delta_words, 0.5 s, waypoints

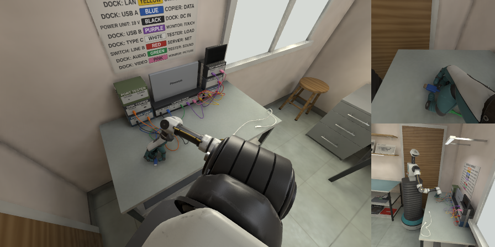R -146 696 346, 4 87 -50, -100 0 -8, 13, tips 18 27 107, 17 67 108, 7 43 75, -10 40 66, -21 39 60. Base. Head -56 48. Camera 1496, 1 75 66, 100 -1 0

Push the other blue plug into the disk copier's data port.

R left 1 down 2 close 8t500505500i501495500m500500500r500500500l500500500 B500500500
